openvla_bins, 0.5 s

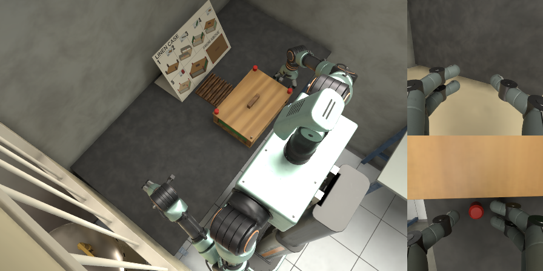R 402 -254 1742, -7 47 88, -79 -57 24, 40, tips 0 -29 145, 12 28 147, -12 28 147. L -183 220 1320, -25 10 96, 76 63 13, 40, tips 0 29 145, 12 -28 147, -12 -28 147. Base. Camera 2368, -2 -38 -93

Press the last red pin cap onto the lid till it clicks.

128 133 139 127 127 126 81 128 128 128 128 128 128 128 128 128 128 128 128 128 128 128 80 128 128 128 128 128 128 128 128 128 128 128 128
